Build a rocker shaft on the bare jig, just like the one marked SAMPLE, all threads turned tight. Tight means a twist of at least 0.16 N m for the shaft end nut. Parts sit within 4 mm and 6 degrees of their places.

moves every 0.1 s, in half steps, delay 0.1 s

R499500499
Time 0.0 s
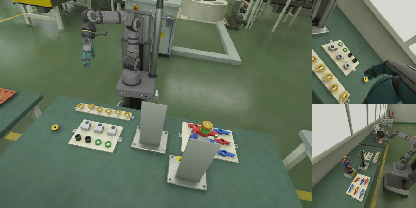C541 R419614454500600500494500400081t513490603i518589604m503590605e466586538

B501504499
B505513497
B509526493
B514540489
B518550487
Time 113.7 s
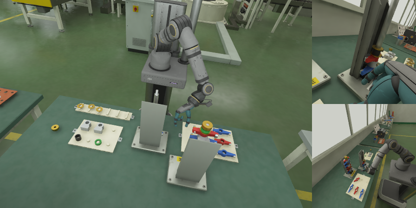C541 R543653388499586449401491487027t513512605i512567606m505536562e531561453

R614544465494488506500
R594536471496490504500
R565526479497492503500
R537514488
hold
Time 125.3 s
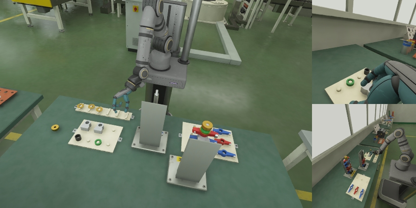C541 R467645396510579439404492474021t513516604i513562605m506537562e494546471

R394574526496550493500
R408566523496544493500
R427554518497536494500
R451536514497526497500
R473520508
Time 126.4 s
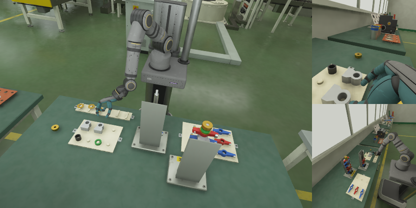C541 R442662403488576436401498516021t513516604i513563605m506537562e484558462

R489528437
R487536432
R491544446
R494548466
R497538483
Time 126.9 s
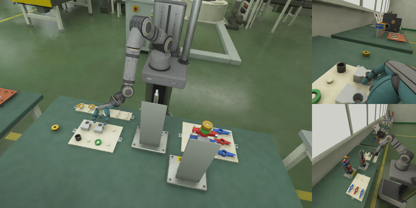C541 R440667393489577437401499515027t513513604i513567605m506537562e483565457

hold
hold
hold
hold
Rt500503500i500498500
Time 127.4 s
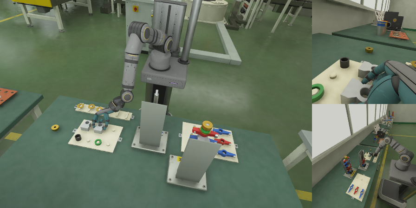C541 R440672391489577437401498515027t513513604i513567605m506537562e482570454

Rt500509500i500492500
Rt500502500i500496500
Rt500505500i500496500m500500499
Rt501509499i501492499m500500497
Rt501512498i501489498
Rt501509498i501492498m500500497
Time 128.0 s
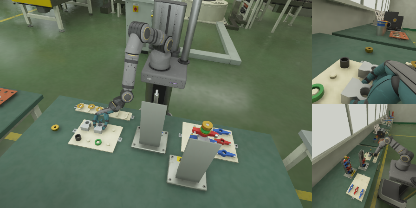C541 R440672391489577437401498515017t513519604i513560605m506537561e482570454

Rt500510498i501491498m500500497
R500496500
R500480500t500505499i500495499m500500497
R503460500t500504500i500496500
R518438498t501504499m500500498
R537420496
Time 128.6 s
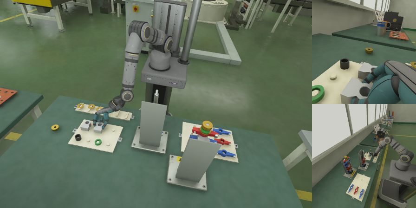C541 R440670391489577437401499515015t512521604i512559605m506537556e483568455

R558402495t501506499i501494499
R575390494t501507498i501493498
R586380494t501508498i502492498m500501499
R590376493t501509498i502491498
R593376493t501510498i501490498m500500498
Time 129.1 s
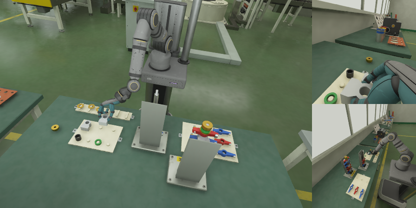C541 R450652390489577437401498515015t513521604i513559605m506537554e492554461

R593376493t501511497i501489497m500500499
R593376493t501512497
R595374491i501488497
R592374491
R592374491
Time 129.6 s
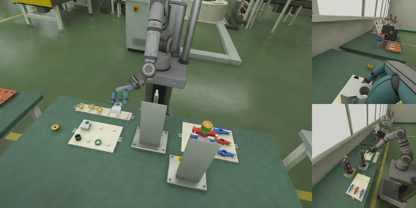C541 R466631389489577437401498515014t513521604i513558605m506538553e504542473

R593374493
R595376491
R595376491
R593378490
R599394481
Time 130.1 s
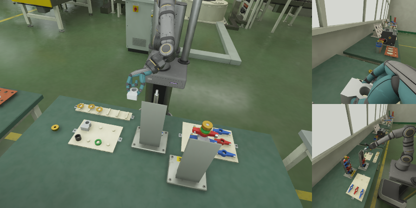C541 R485605387489577437401498515014t513521604i512558605m506538553e511536484

R603416471
R593456461
R574490460
R546510469
R524510481
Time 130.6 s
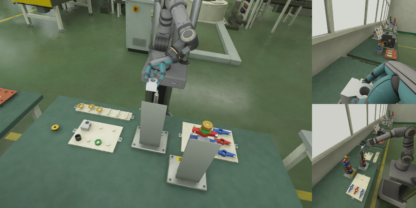C541 R504591382489577437401498515014t513521604i512558605m506538553e514537482

hold
hold
hold
hold
R500508503496500501500
R499516504493500502500
